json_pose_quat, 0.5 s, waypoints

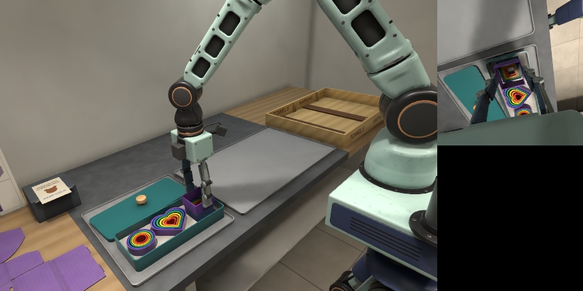R 415 251 74, -1 -1 -100, -100 4 1, 63. Base. Camera -110 632 535, 67 -60 -44, -68 -73 -6
{"arm": {"position": [0.415, 0.251, 0.074], "rotation": [0.005, 0.694, -0.720, 0.000], "gripper": 0.063}, "base": [0.000, 0.000, 0.000]}

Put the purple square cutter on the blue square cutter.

{"arm": {"position": [0.415, 0.250, 0.044], "rotation": [0.005, 0.697, -0.717, 0.000], "gripper": 0.053}}
